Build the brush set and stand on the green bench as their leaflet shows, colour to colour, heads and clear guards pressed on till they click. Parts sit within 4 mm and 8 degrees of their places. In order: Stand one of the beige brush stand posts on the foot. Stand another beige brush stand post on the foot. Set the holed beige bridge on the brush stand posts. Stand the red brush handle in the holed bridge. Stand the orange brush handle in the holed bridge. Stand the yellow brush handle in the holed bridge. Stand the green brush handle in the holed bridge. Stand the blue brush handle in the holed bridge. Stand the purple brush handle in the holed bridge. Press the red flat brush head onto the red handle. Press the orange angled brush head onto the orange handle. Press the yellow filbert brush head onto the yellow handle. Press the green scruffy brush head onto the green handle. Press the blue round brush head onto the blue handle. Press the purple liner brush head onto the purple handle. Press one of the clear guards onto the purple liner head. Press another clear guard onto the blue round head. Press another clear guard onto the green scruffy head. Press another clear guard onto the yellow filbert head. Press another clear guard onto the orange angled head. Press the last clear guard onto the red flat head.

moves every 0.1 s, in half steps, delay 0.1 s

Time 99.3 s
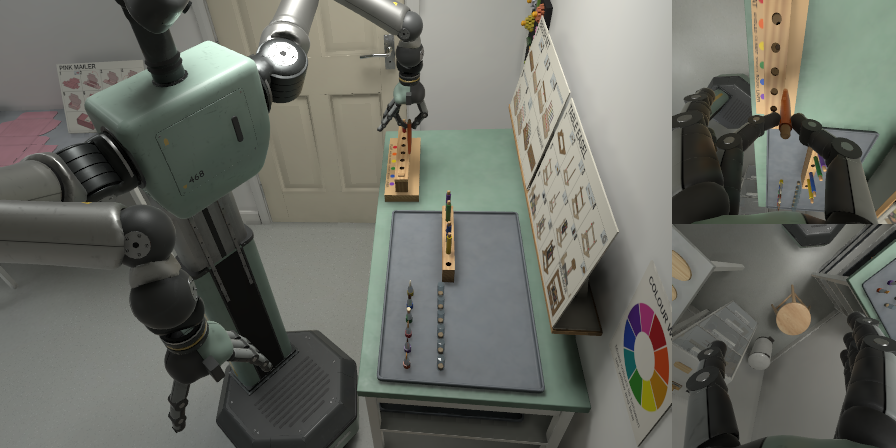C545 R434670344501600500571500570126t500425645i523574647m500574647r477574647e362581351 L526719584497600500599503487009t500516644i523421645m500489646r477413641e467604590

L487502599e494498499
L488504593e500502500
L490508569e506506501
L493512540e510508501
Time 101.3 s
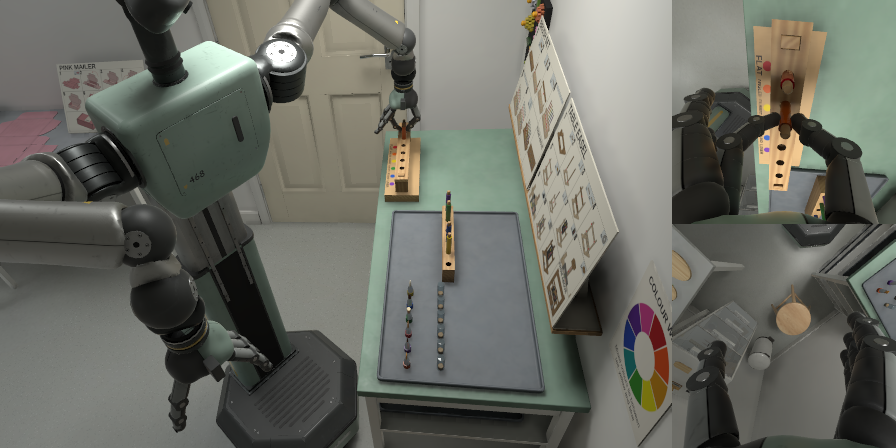C545 R434670344500600500571500570126t500425645i523574647m500574647r477574647e361582351 L524742606497600500599503487009t500516644i523421645m500489646r477413641e474616591

L496518500
L496510500
hold
hold
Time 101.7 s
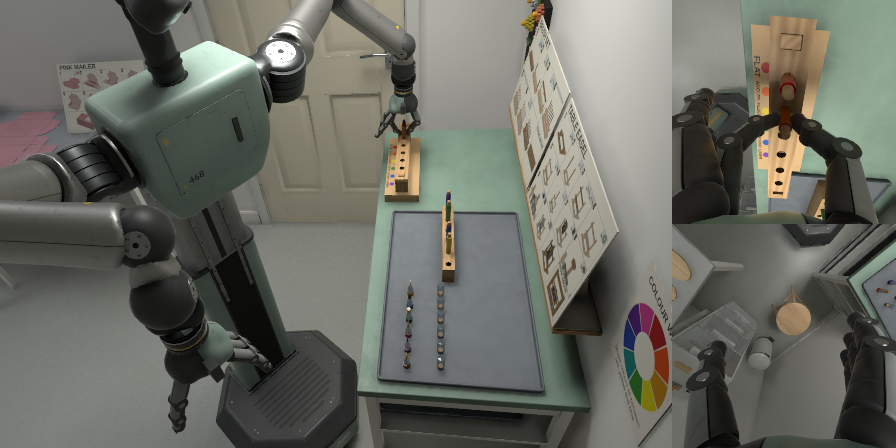C545 R434670343501600500571500570126t500425645i523574647m500574647r477574647e362582351 L524744606497600501599503487008t500516644i523421645m500489646r477413641e475618591

hold
L498500500t500493497i500501500m500511496r500499499
Lt500498499m500504499
L496498500t500501500i500499500m500499500r500499500
L496496500i500499500
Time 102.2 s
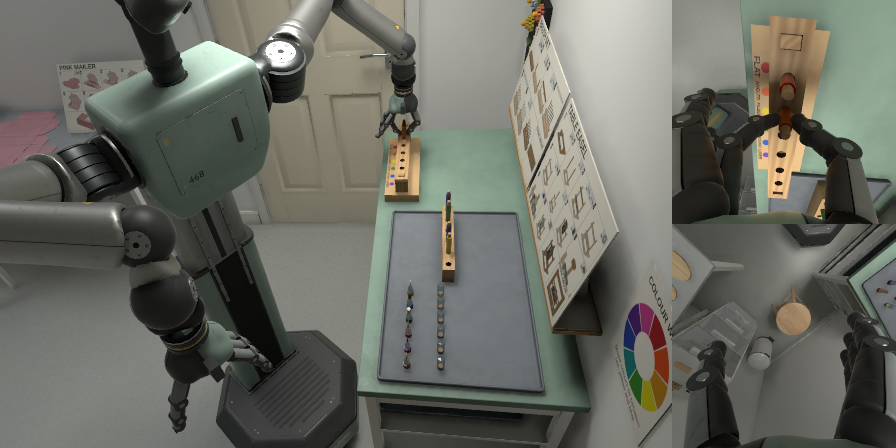C545 R434670344500600500571500570126t500425645i523574647m500574647r477574647e362582351 L524744606497600501599503487010t500516644i523422645m500488646r477415643e475618591

Lt500501500
L498494500t500501500m500499500
L498480500t500503500m500497500r500500501
L498462498t500507500i500492496m500491500r500495497
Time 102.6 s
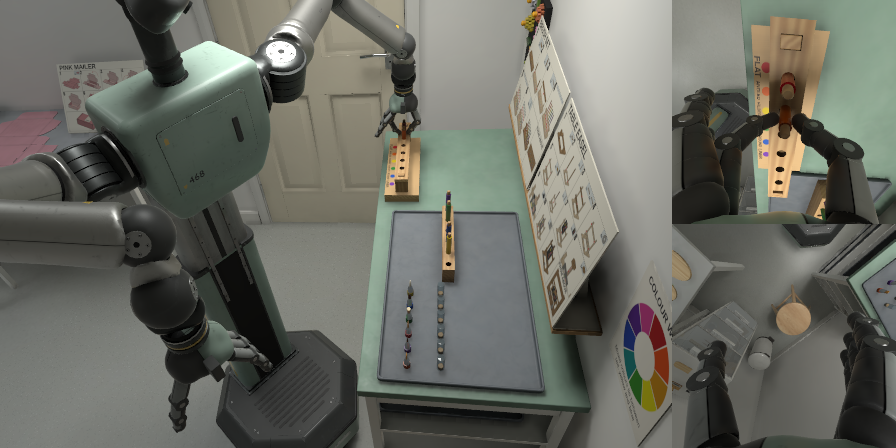C545 R434670344500600500571500570126t500425645i523574647m500574647r477574647e362582351 L524743606497600501599503487014t500518644i523421645m500486647r477413641e475616591

L497444490t500510500i500486492m500489500r500490493e478474502
L500436476t500512500i500486492m500487500r500490493
L507454444t500512500i500488492m500488500r500494496
L511480415i500491493r500496496
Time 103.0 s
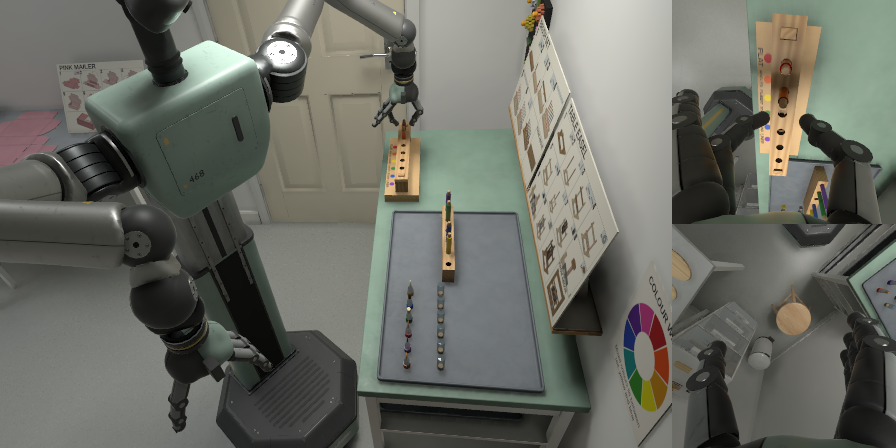C545 R434670344501600499571500570126t500425645i523574647m500574647r477574647e362581351 L525731599497600501599503487039t500530645i523406636m500473647r477404635e470610591

L517496399t500504500r500496496
L517502395i500496497r500494495e520514498
L517502393i500496496r500495496e526518496
L515500395e535516493
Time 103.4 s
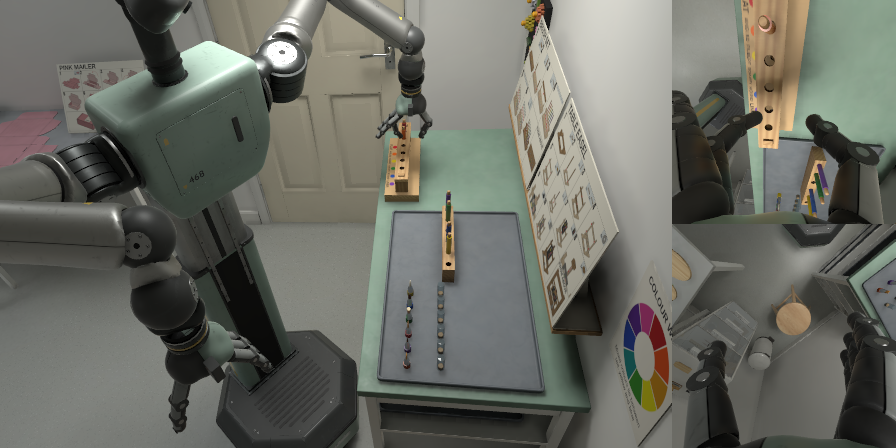C545 R434670344500600500571500570126t500425645i523574647m500574647r477574647e362582351 L529731576497600501599503487047t500534645i523401632m500468647r477398629e475612590

L515500393i500497497e547520488
L515502393r500499499e551524486
L515502395e558526481
L518502391e562526477
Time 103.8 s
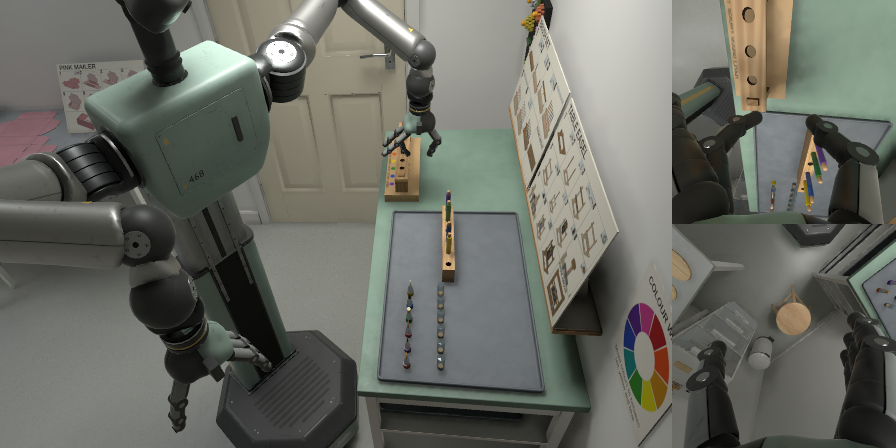C545 R434670344501600500571500570126t500425645i523574647m500574647r477574647e362581351 L533732553497600501599503487048t500534645i523398630m500468647r477399631e485617587

L517502393e567528470
L515502395e569530464
L513502395e570534460
L515500393
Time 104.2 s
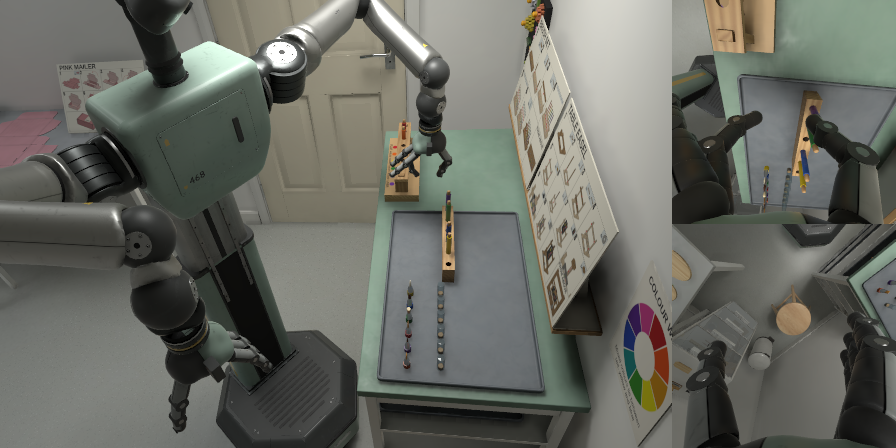C545 R434670344500600500571500570126t500425645i523574647m500574647r477574647e361581352 L537733529497600501599503487048t500534645i523398629m500468647r477399631e500623579

L515500393
L515502393
L515502395498500500500
L515502395
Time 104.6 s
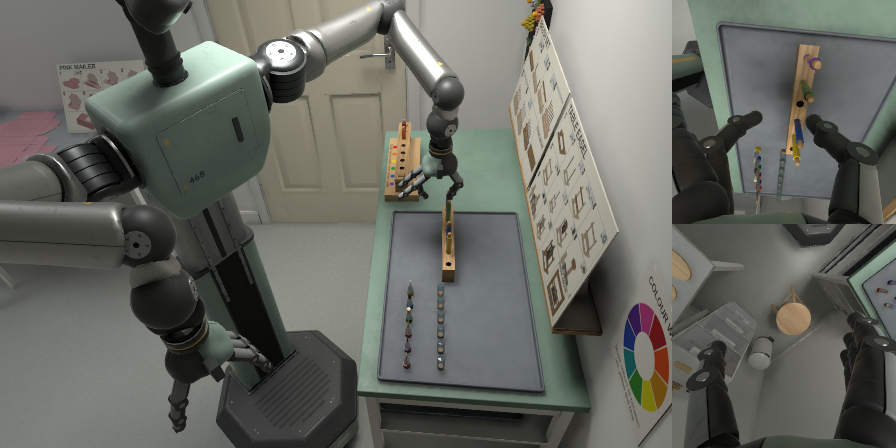C545 R434670344500600500571500570126t500425645i523574647m500574647r477574647e361581351 L541733506497600501599503486048t500534645i523398629m500468647r477399631e516630566

L515504399
L514506405
L508512428
L504514456
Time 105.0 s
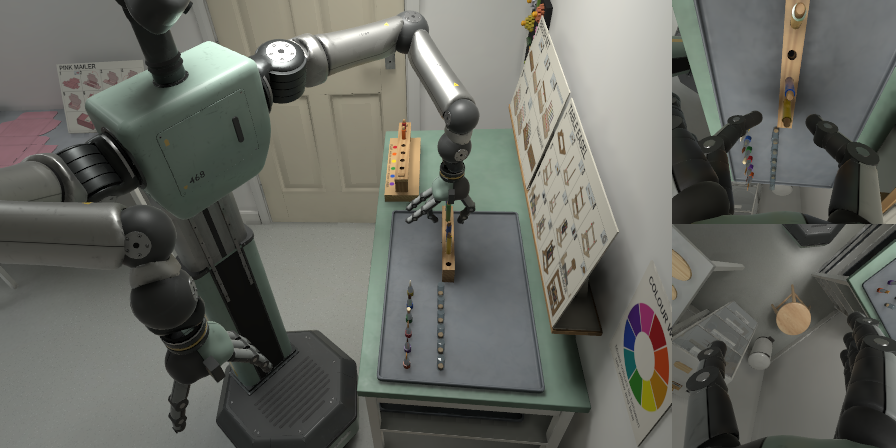C545 R434670343500600500571500570126t500425645i523574647m500574647r477574647e361581352 L544736486497600501599503487048t500534645i523398629m500468647r477399631e526636550

L500508482
hold
L498498502
hold
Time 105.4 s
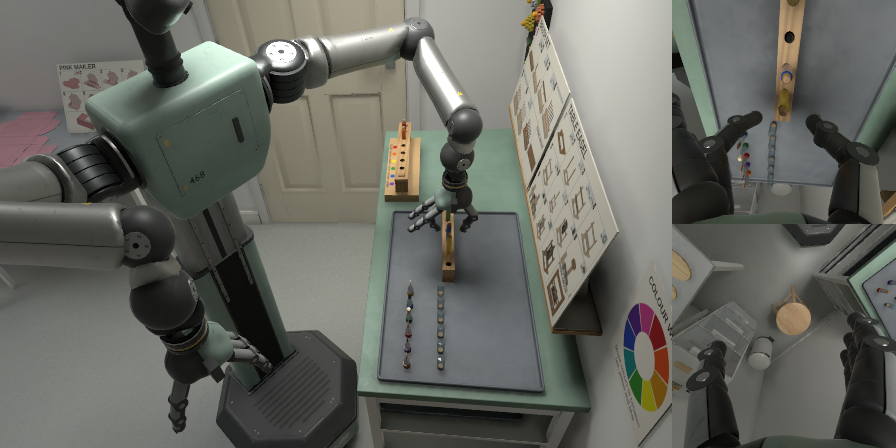C545 R434670344501600499571500570126t500425645i523574647m500574647r477574647e361581352 L544737483497600500599503486048t500534645i523398629m500468647r477399631e527637548

L498500500t500499500m500502500
L498508500t500495500m500505500
L496518500502502500500
L496530500m500505500
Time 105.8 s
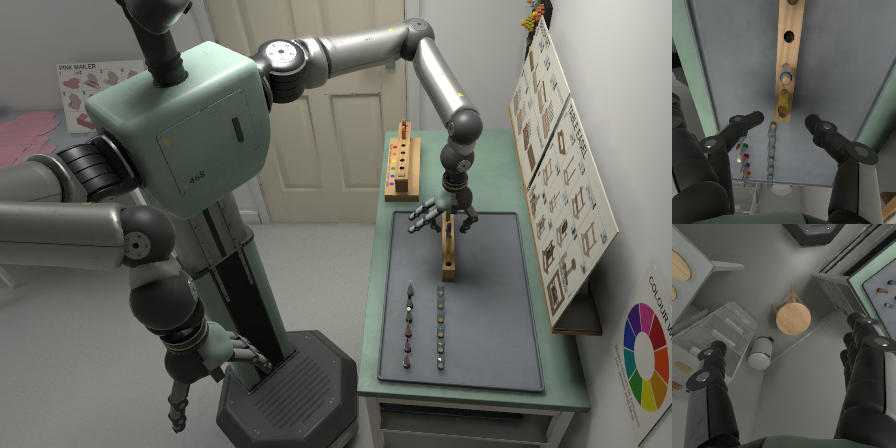C545 R434670343501600500571500570126t500425645i523574647m500574647r477574647e361581351 L544739483497600501599503486041t500531645i523398629m500472647r477399631e528638547

L498538500t500495500m500505500
L498534500m500505500
L498524502t500496500m500505500e505500490
Lt500496500m500505500e505498490
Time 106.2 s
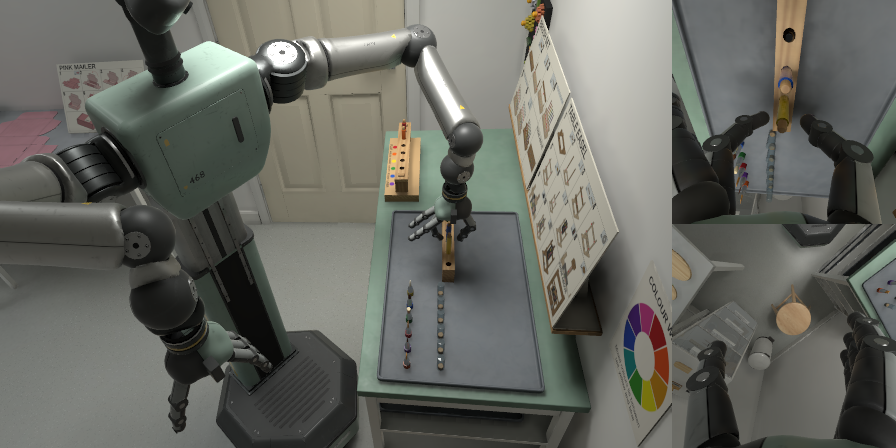C545 R434670344501600500571500570126t500425645i523574647m500574647r477574647e361581351 L544747483497600501599503486031t500526645i523398629m500478647r477399631e529640545

L498500500t500496500m500505500
Lt500496500m500505500
Lt500496500m500505500
Lt500496500m500505500
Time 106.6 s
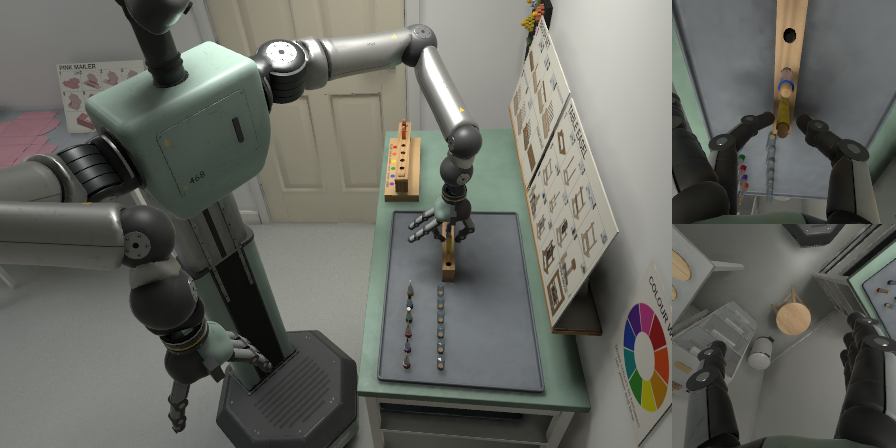C545 R434670344501600500571500570126t500425645i523574647m500574647r477574647e361581352 L544747483497600501599503486021t500522645i523398629m500483647r477399631e529640545

Lt500496500m500505500
Lt500496500m500505500
Lt500496500m500505500
Lt500496500m500501500
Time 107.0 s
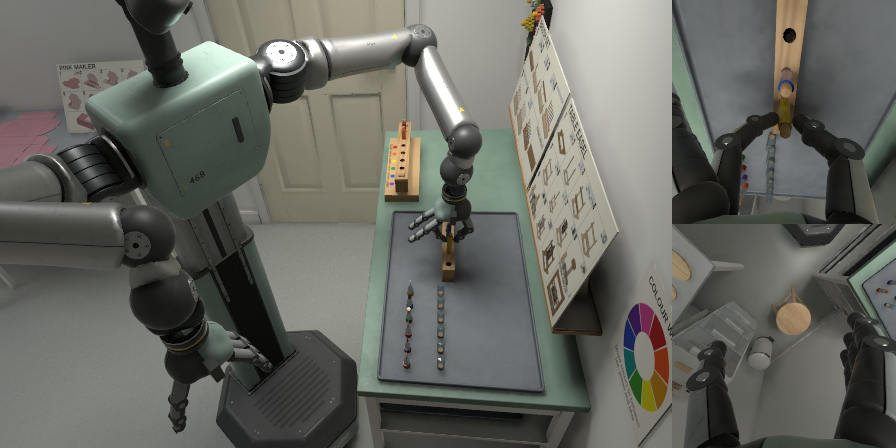C545 R434670344501600500571500570126t500425645i523574647m500574647r477574647e361581352 L544747483497600501599503486012t500518645i523398629m500488647r477399631e529640545

Lt500496500
Lt500498499i500500501m500507497r500499499
Lt500495497i500504504m500514494r500502501
Lt500491496i500506505m500519492r500505504
Li500508507m500517492r500507505
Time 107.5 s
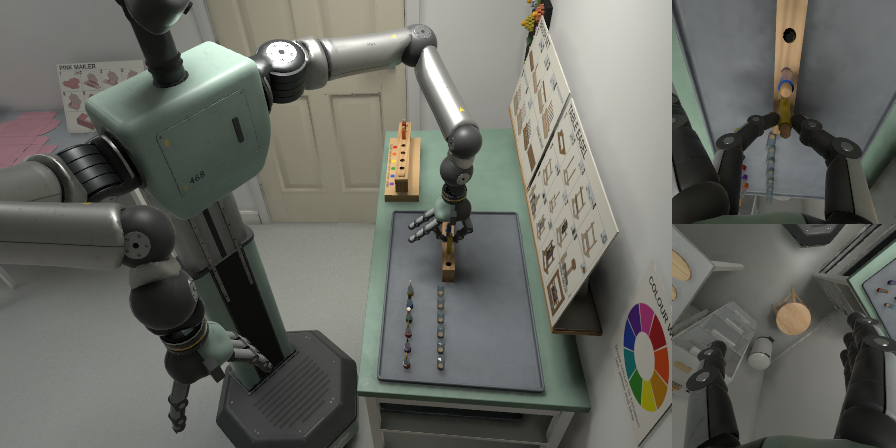C545 R434670344501600500571500570126t500425645i523574647m500574647r477574647e361581352 L544747483497600501599503486009t500516644i523399631m500489646r477402633e529640545

L498494500i500507505m500516493r500505504
L498482500i500506505r500503502
L498464500i500507505r500501501
L498438502i500507504
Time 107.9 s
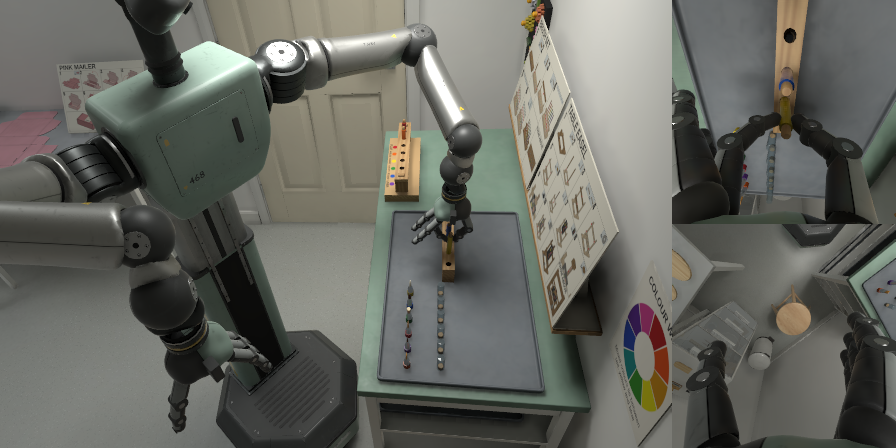C545 R434670344500600500571500570126t500425645i523574647m500574647r477574647e361581352 L544744483497600501599503486008t500516644i523408638m500490646r477410639e528638546

L496414504i500504503r500502501
L487402513i500503502r500501501
L476406524i500503502r500501501
L465428537i500500499r500502501
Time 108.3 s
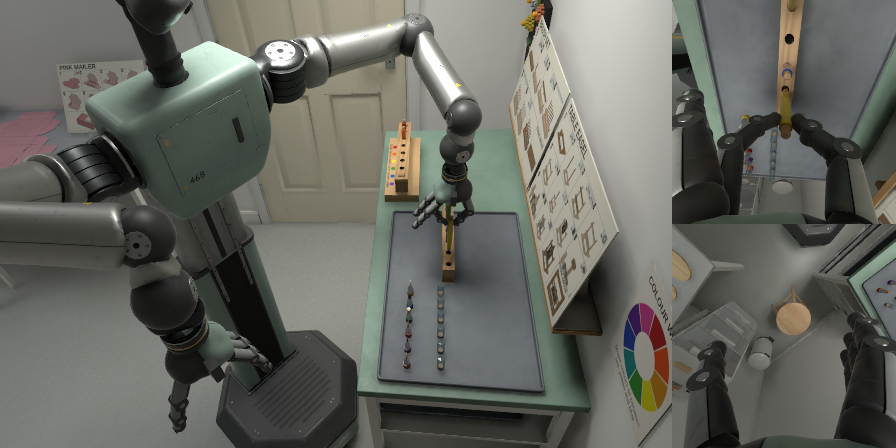C545 R434670344500600500571500570126t500425645i523574647m500574647r477574647e361581352 L543726485497600501599503486008t500516644i523413642m500490646r477411640e525633553

L457454552i500499499r500501500
L448486566i500501500r500499499
L439508575i500505502
L437520581
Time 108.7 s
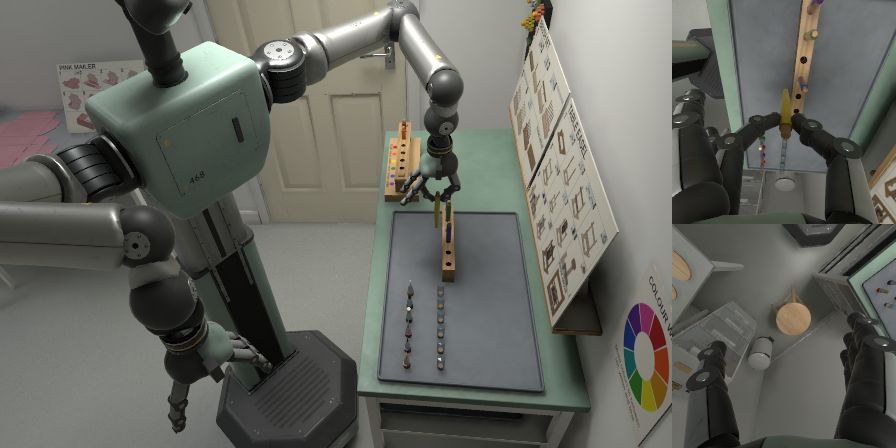C545 R434670344501600500571500570126t500425645i523574647m500574647r477574647e361581352 L533719497497600501599503486008t500516644i523415642m500490646r477416643e515629566

L436520585i500505502e432482566
L440518585i500504502e424480564
L445516583e419480559
L446516590
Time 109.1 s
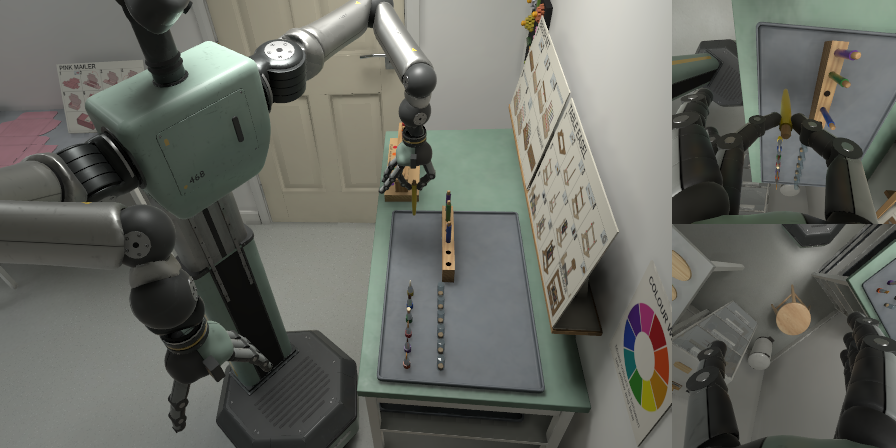C545 R434670344501600500571500570126t500425645i523574647m500574647r477574647e361581351 L520723516497600501599503486008t500516644i523421645m500490646r477416643e498624581

L452514592
L457510597e400472541
L463502599500498500500e395474535
L474484596
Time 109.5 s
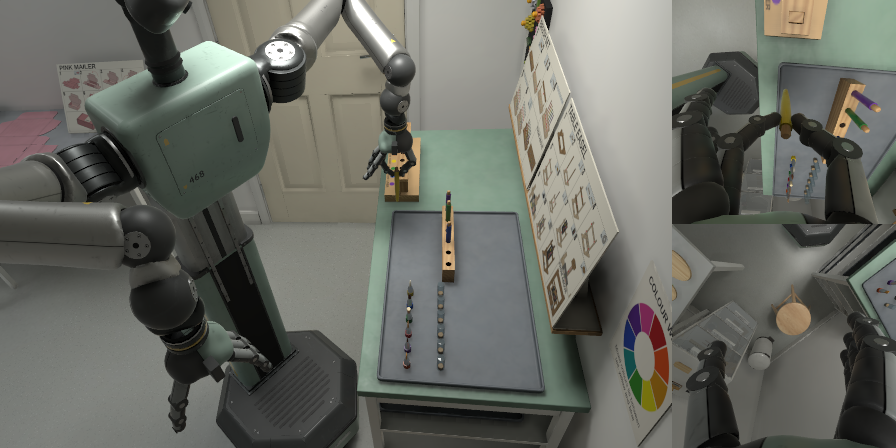C545 R434670344500600500571500570126t500425645i523574647m500574647r477574647e361582352 L511726536497600501599503486008t500516644i523422645m500490646r477416643e475618591

L484468593
L494468596
L503478599e440480503
L513486602e456490502
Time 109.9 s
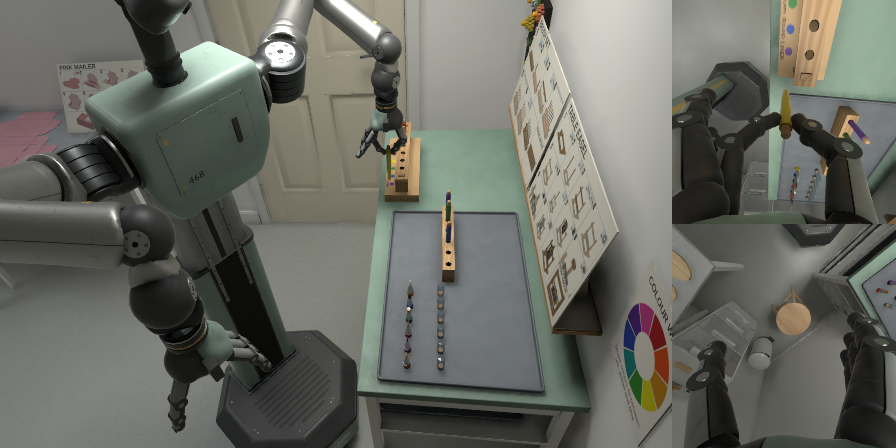C545 R434670344501600500571500570126t500425645i523574647m500574647r477574647e362582351 L508721557497600501599503486008t500516644i523422645m500490646r477416643e457611593

L521492600e478492500
L530494599e498492498
L536494595e514494497
L540496590e524500498
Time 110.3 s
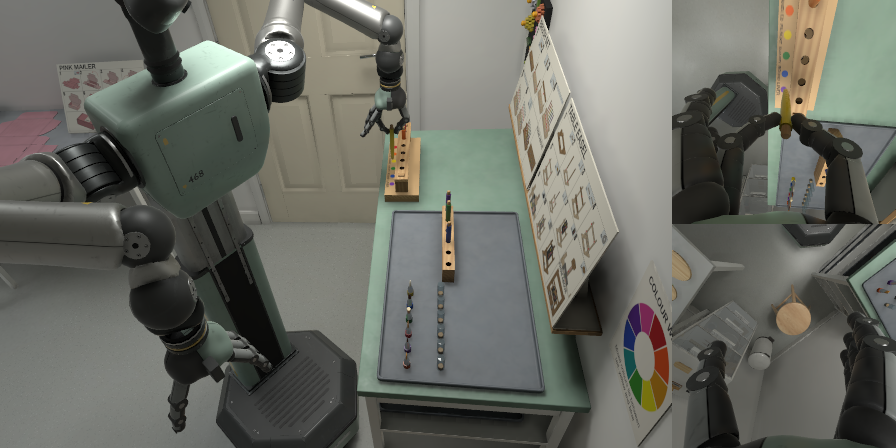C545 R434670344501600500571500570126t500425645i523574647m500574647r477574647e362582351 L515719579497600500599503486008t500516644i523422645m500490646r477416643e456609593

L539502582e532506499
L527510559
L515514535
L505508514
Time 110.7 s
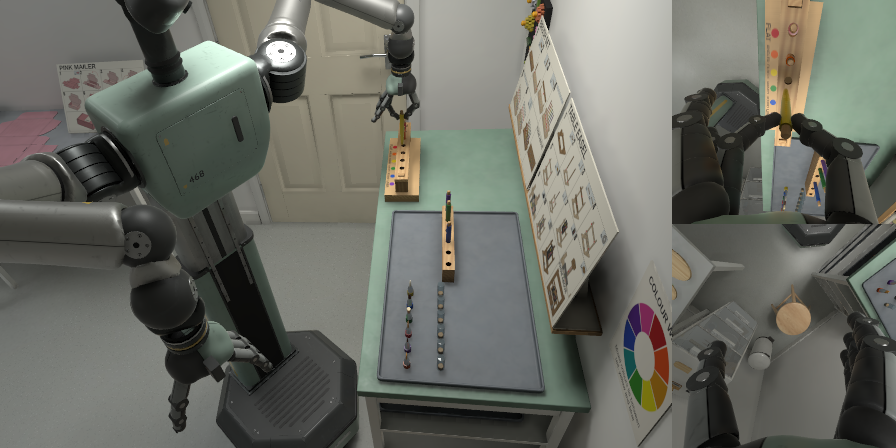C545 R434670344500600500571500570126t500425645i523574647m500574647r477574647e362581351 L523721595497600500599503486008t500516644i523422645m500490646r477416643e462611593

L498502504
hold
hold
L496506500
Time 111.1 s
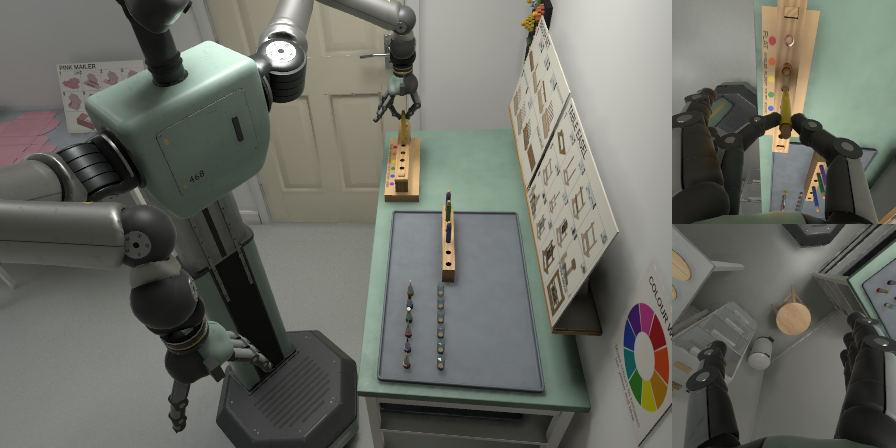C545 R434670344501600500571500570126t500425645i523574647m500574647r477574647e362581351 L523722596497600501599503486008t500516644i523422645m500490646r477416643e462611593

L494516501
L496524502
L496530502
L496540500
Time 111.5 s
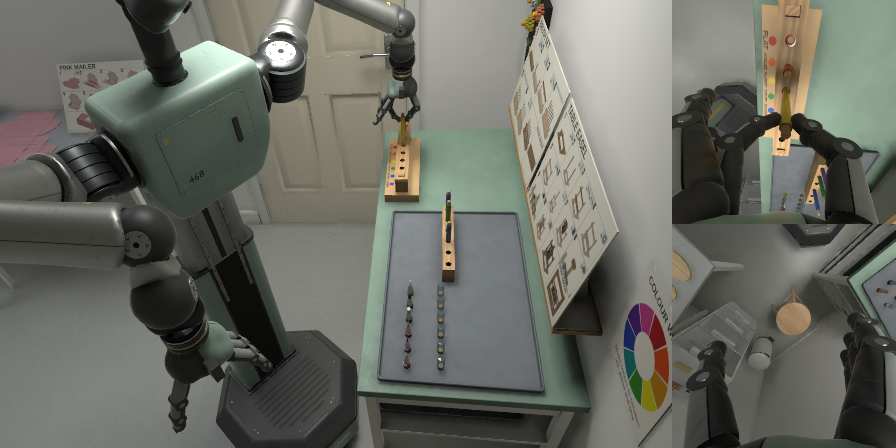C545 R434670344501600500571500570126t500425645i523574647m500574647r477574647e362581351 L523726596497600501599503487008t500516644i523422645m500490646r477416643e463613593

L496550500e512530503
L496550500
L498546500
L496536502
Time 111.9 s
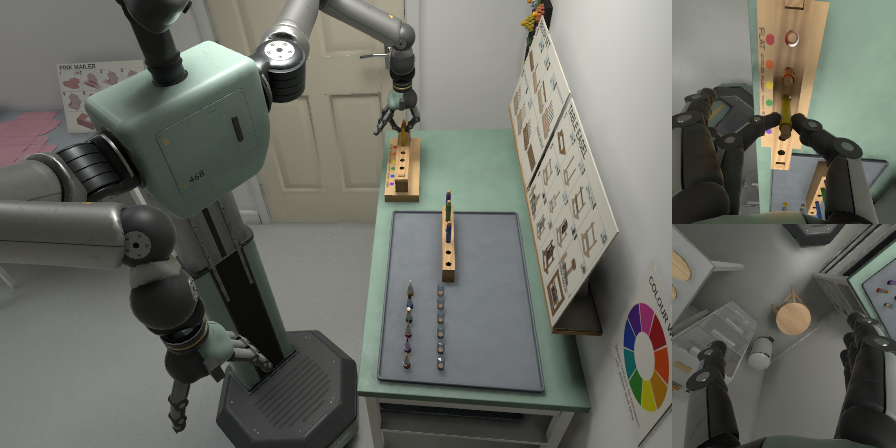C545 R434670344501600500571500570126t500425645i523574647m500574647r477574647e362581351 L522737596497600501599503486008t500516644i523422645m500490646r477416643e467619593

L496528500
L496520500
L498516500
L498510500
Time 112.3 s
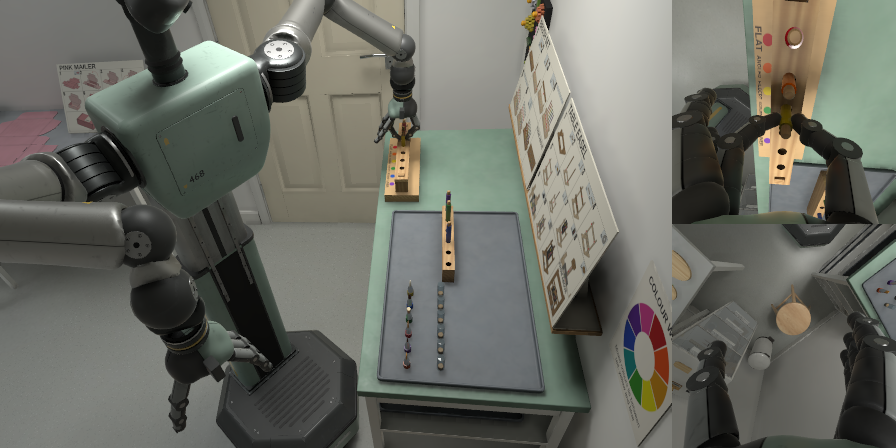C545 R434670344501600500571500570126t500425645i523574647m500574647r477574647e362581351 L522744596497600501599503487008t500516644i523422645m500490646r477416643e469621593

Lt500490496m500514494
hold
hold
Lt500495498m500508497r500498499
L496498502t500501500m500501500r500499500
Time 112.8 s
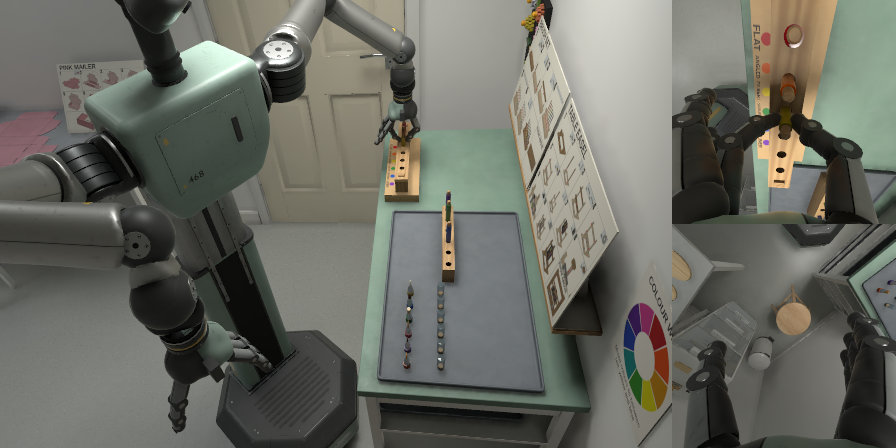C545 R434670344501600500571500570126t500425645i523574647m500574647r477574647e362581351 L523744596497600501599503486008t500516644i523422645m500490646r477416643e469622593

Lm500499500
L496496500t500501500
Lt500501500m500499500r500501500
L496494500t500501500i500498499m500499500r500499500
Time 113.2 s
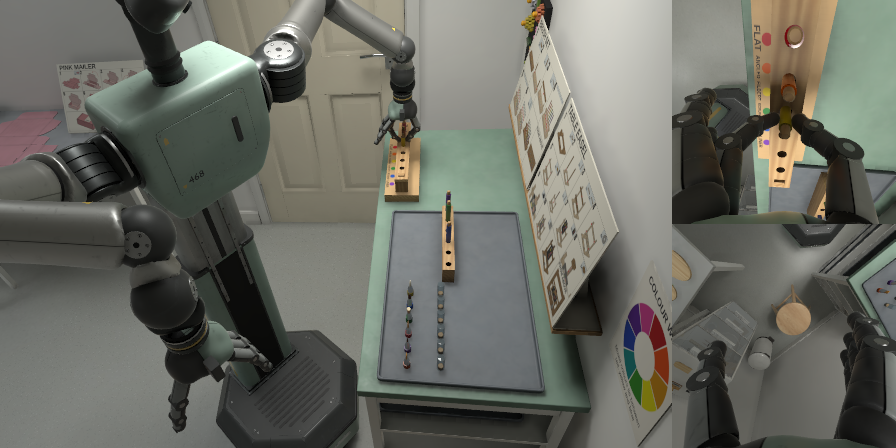C545 R434670344500600500571500570126t500425645i523574647m500574647r477574647e362581351 L522744596497600501599503487012t500518644i523422645m500488647r477416643e469621593

L498480500t500506500i500494497m500494499r500497498e492496501
L498464498t500509500i500486492m500490499r500489493e484488503
L499446490t500512500i500484490m500487500r500488492e484478501
L504436478t500512501i500484490m500487501r500488490
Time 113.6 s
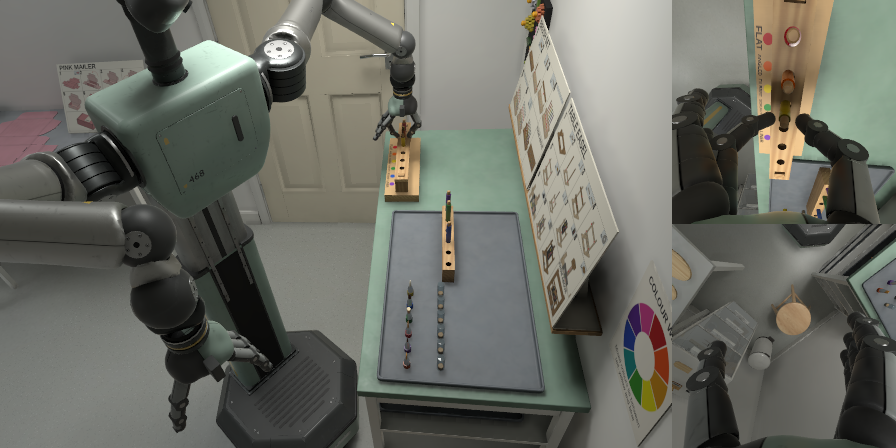C545 R434670344500600499571500570126t500425645i523574647m500574647r477574647e362581351 L523737595497600501599503487029t500525644i523411639m500479646r477407637e466618593

L514456449t500511500i500488492m500489500r500491493
L523482422t500506500i500493494m500493500r500493494
L530496406t500502500i500497497r500493494e535512495
L531502402i500497497r500496496e545522492
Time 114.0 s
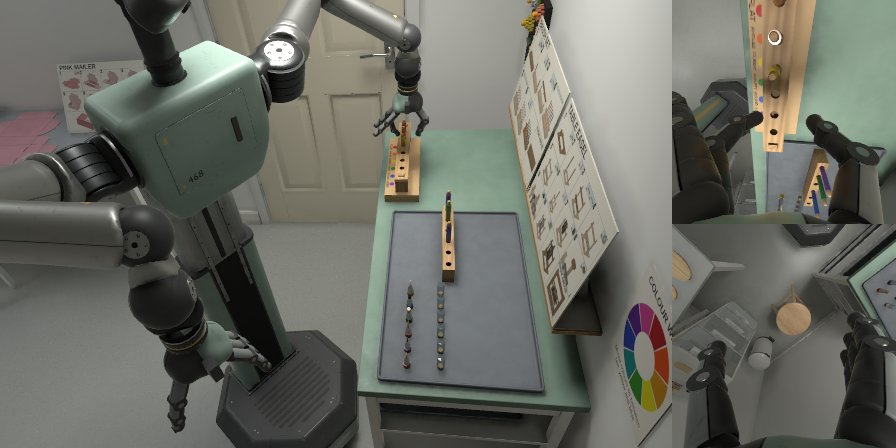C545 R434670344501600500571500570126t500425645i523574647m500574647r477574647e362582351 L527731580497600501599503487048t500534645i523401632m500469646r477399631e470617592

L531504400i500498498e553522489
L529504400e555520487
L529502400i500497498e564520479
L531502400i500497498e571518474
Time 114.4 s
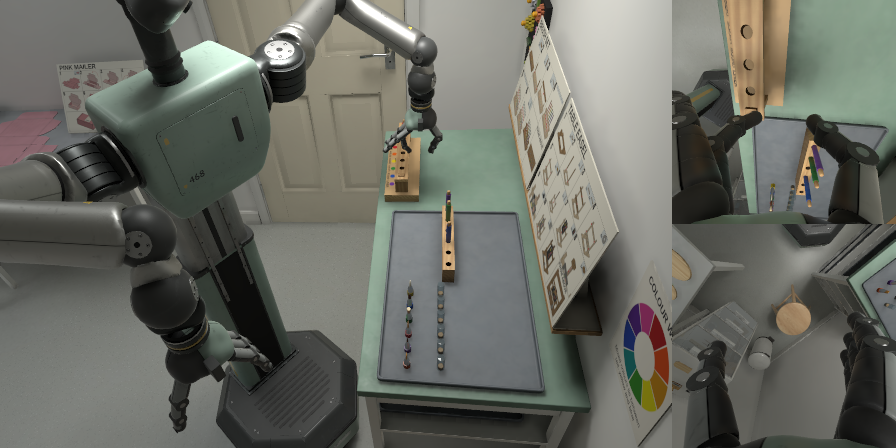C545 R434670344500600499571500570126t500425645i523574647m500574647r477574647e362581351 L535732558497600501599503487048t500534645i523401633m500468646r477397629e482622589

L531502398i500496496e571518472
L531504398e573522464
L529504402i500497497
L529504400498502500500
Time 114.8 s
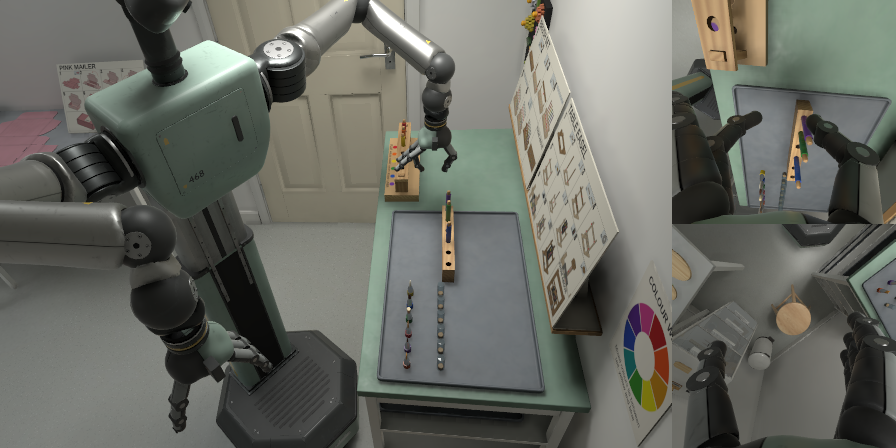C545 R434671344500600500571500570126t500425645i523574647m500574647r477574647e361582351 L542733536497600501599503487048t500534645i523401632m500468646r477397629e498626581

L529504402
L526508412
L520512433i500496496
L509514461
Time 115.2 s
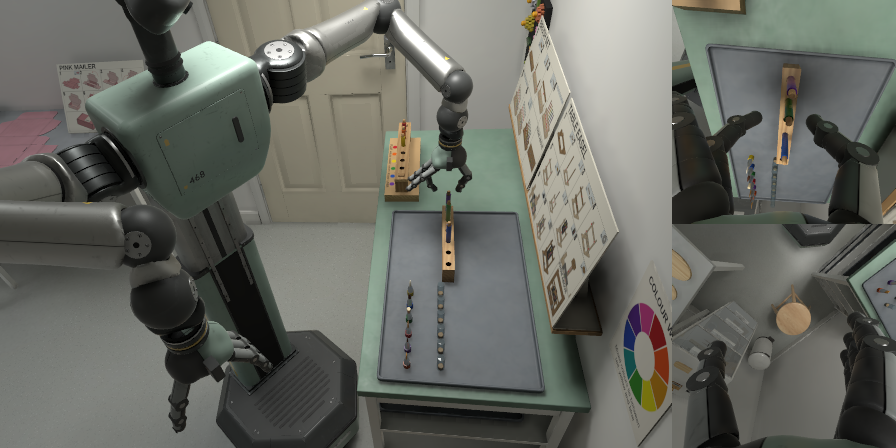C545 R434670343500600500571500570126t500425645i523574647m500574647r477574647e361581352 L548736517497600500599503486048t500534645i523400631m500468646r477397629e512630570

L501508484
hold
hold
hold
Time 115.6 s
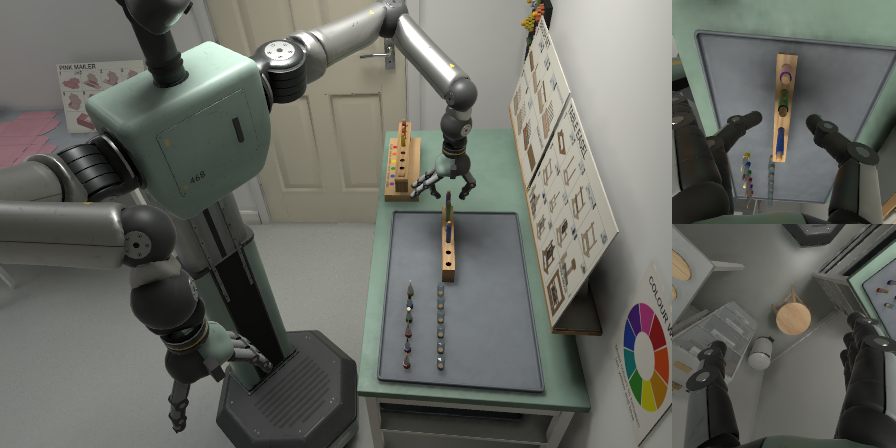C545 R434670344501600499571500570126t500425645i523574647m500574647r477574647e361581352 L548737515497600500599503486048t500534645i523400631m500468646r477397629e514630568

L498508498t500498500i500497498m500502500
L498518496t500495500m500505500
L496530498
L496538500502500500500t500495500m500505500
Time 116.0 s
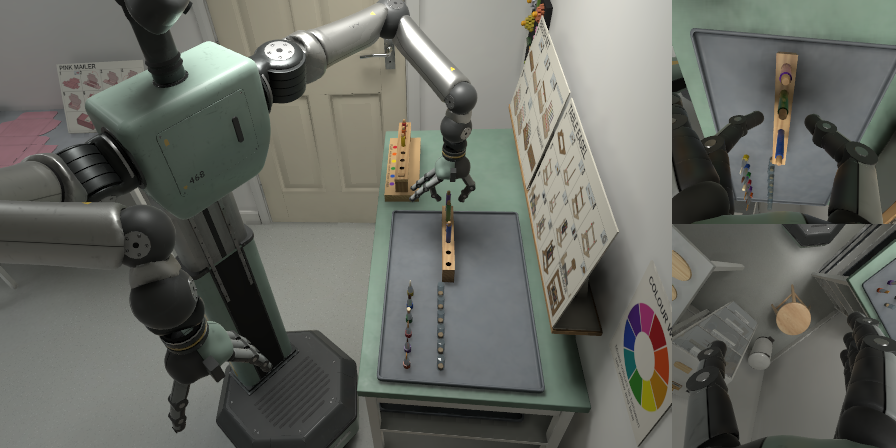C545 R434670343500600500571500570126t500425645i523574647m500574647r477574647e361581351 L548741514497600500599503486041t500531645i523398630m500472646r477397629e515631566

L496534500t500495500m500505500
L496522502t500495500m500505500
L496510502t500495500m500505500
L498502500t500495500m500505500
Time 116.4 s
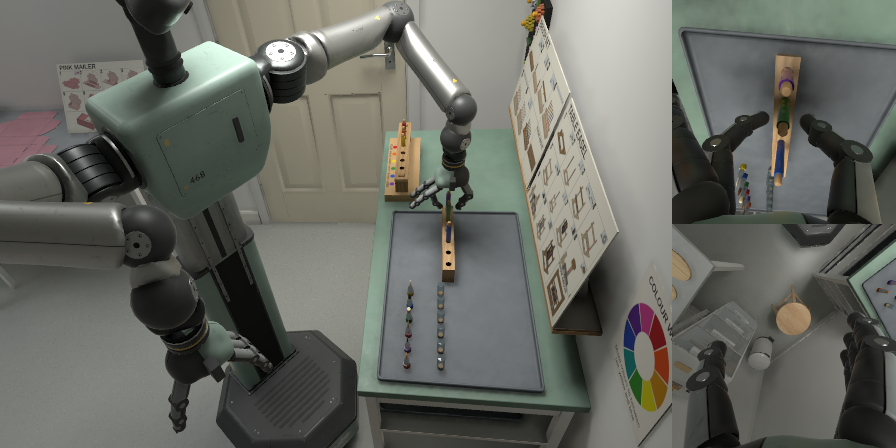C545 R434670344500600500571500570126t500425645i523574647m500574647r477574647e361581352 L548747514497600501599504486030t500525645i523397629m500477646r477397629e517632564

Lt500495500m500505500
Lt500495500m500505500
Lt500495500m500505500
Lt500495500m500505500
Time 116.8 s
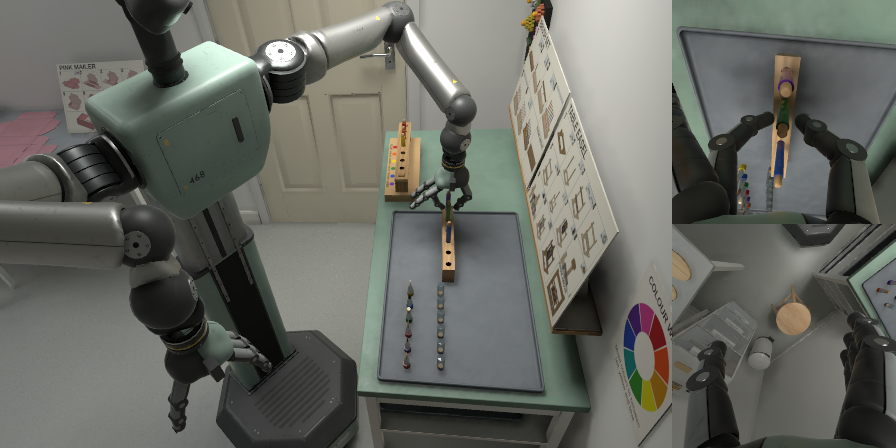C545 R434670344501600500571500570126t500425645i523574647m500574647r477574647e361581352 L548747514497600501599503486019t500520645i523397629m500483646r477397629e517632564

Lt500495500m500505500
Lt500495500m500505500
Lt500495500m500505500
Lt500498499m500503498r500501501
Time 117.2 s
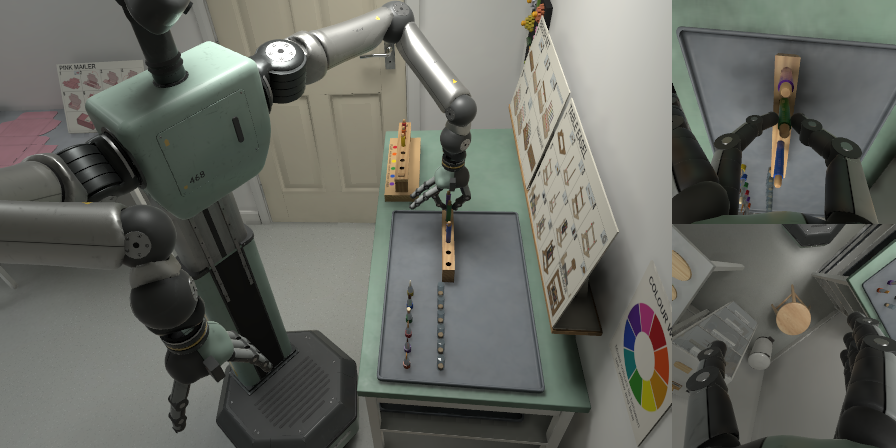C545 R434670344501600500571500570126t500425645i523574647m500574647r477574647e361581352 L548747514497600501599503486011t500515645i523397629m500487647r477397629e517632564

Lt500495498i500504503m500509496r500503503
Lt500491496i500506505m500515493r500506505
Li500506505m500516493r500506505
Lt500490496i500506505r500506505
L496494500i500506505r500506505
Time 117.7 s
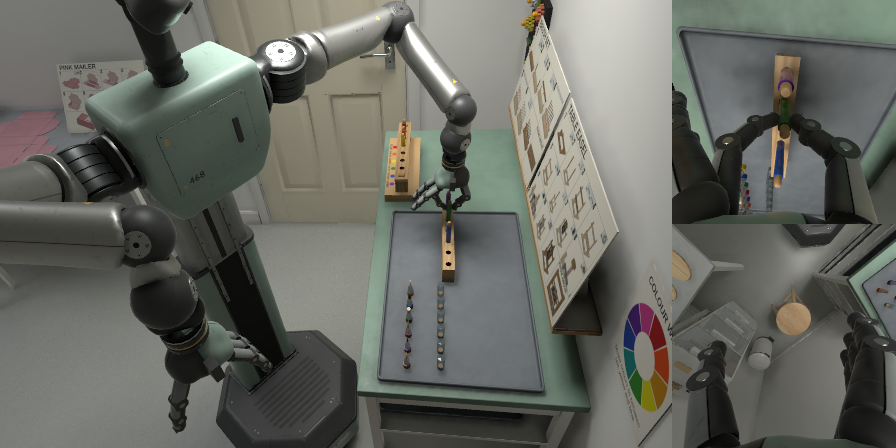C545 R434670344500600500571500570126t500425645i523574647m500574647r477574647e361581352 L548747514497600501599503486009t500515645i523403634m500489646r477403634e517632564

L496480500i500507505r500507505
L498462500i500507504r500507505
L496434500i500507504r500507504
L492414505i500507504r500506504
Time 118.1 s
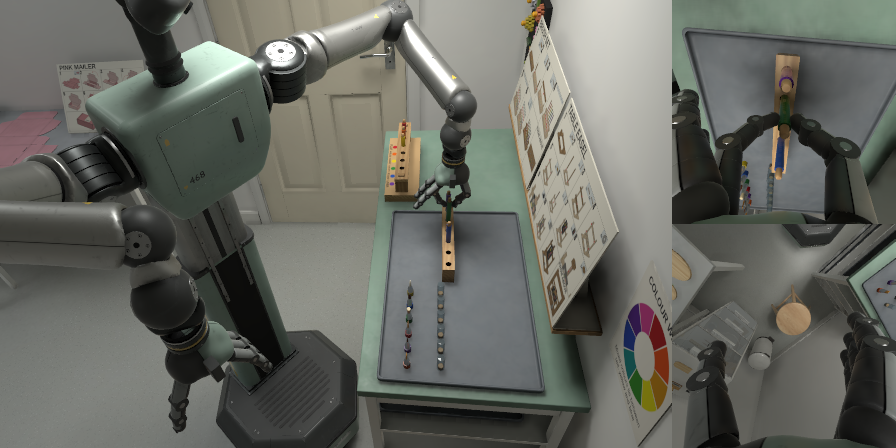C545 R434670344500600500571500570126t500425645i523574647m500574647r477574647e361581352 L548741514497600501599503486009t500515645i523412640m500488646r477410639e515630567

L478418522i500507504r500505503
Re504498500 L460438543e450490546
L444458563e433488558
L435474577i500503501e423468555
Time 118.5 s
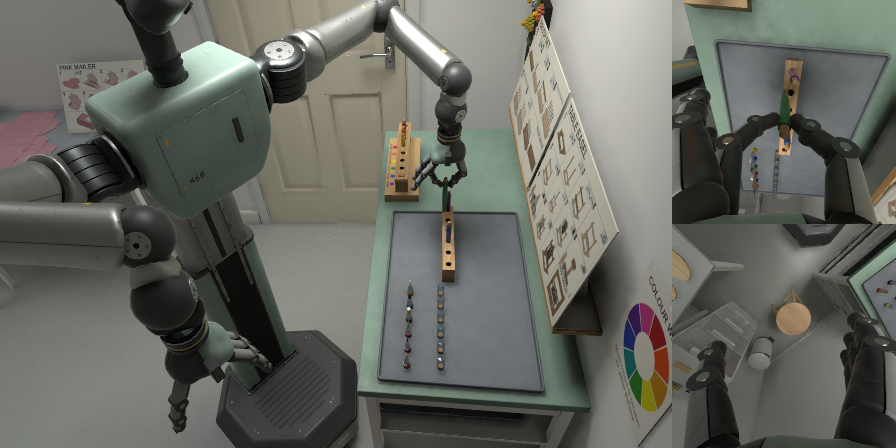C545 R434670344501600500571500570126t500425645i523574647m500574647r477574647e361581352 L543726521497600501599503486009t500515645i523419644m500489646r477416643e503627578

L432480584e419450549
L436478585
L442476585e410448536
L446478592
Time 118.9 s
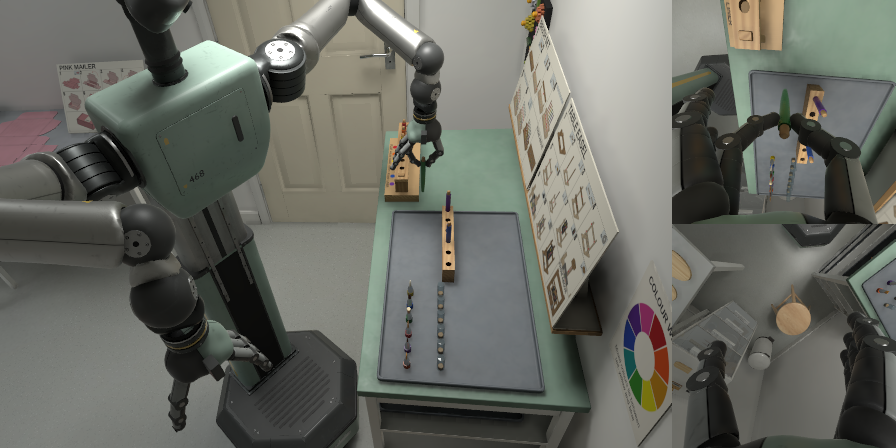C545 R434670344501600500571500570126t500425645i523574647m500574647r477574647e361581352 L529721539497600501599503486009t500515645i523421645m500489646r477416643e483616588

L456480594500498500500
L463486599
L475494606
L487500605e451488506
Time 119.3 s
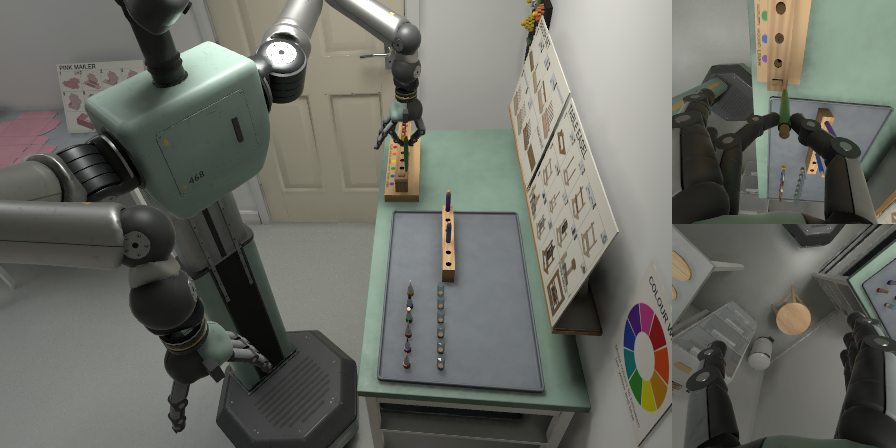C545 R434670344501600500571500570126t500425645i523574647m500574647r477574647e361581352 L520718561497600501599503487009t500515645i523421645m500489646r477416643e465608591

L499504602e472496504
L506508595e490498501
L506514571e498504502
L502518540
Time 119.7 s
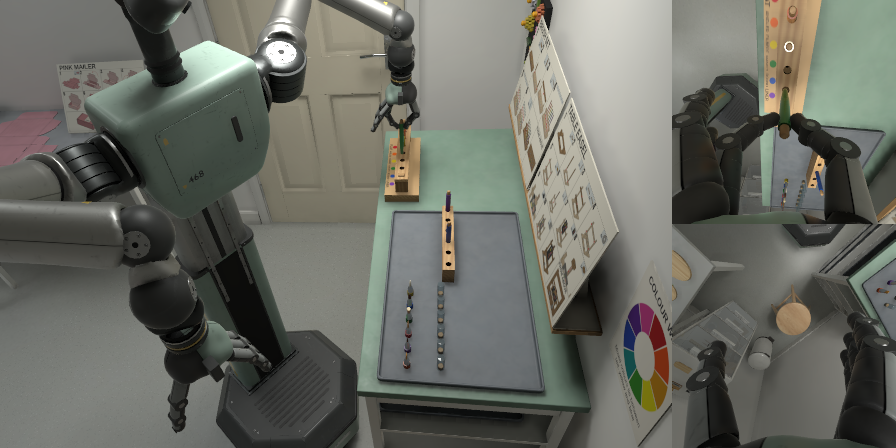C545 R434670344501600500571500570126t500425645i523574647m500574647r477574647e362581352 L521719582497600500599503487009t500515645i523421645m500488646r477416643e461608592

L498510518
hold
hold
L498498500
